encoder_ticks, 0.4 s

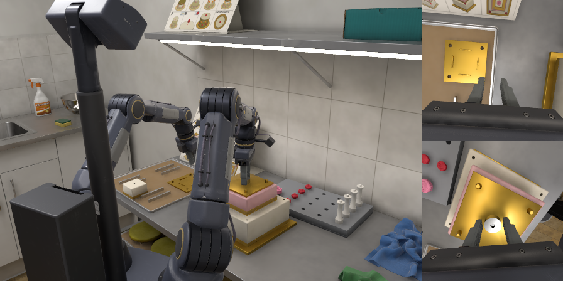R joints -38 42 -32 77 1 70 90, 528 -97 185, 0 0 -100, -98 -21 0, 40. L joints -14 50 -22 60 2 57 -21, 666 197 141, 24 -8 -97, -33 -94 0, 30. Torso joints 531. Base. Camera -572 -590 749, 82 47 -33, 48 -87 -3
1616,2523,1688,2928,2055,2842,3075,40,1890,2620,1795,2731,2074,2701,1805,30,531,0,0,2048

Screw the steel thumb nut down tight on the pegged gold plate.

1694,2498,1822,2930,1962,2843,2583,40,1890,2620,1795,2731,2074,2701,1805,30,531,0,0,2048
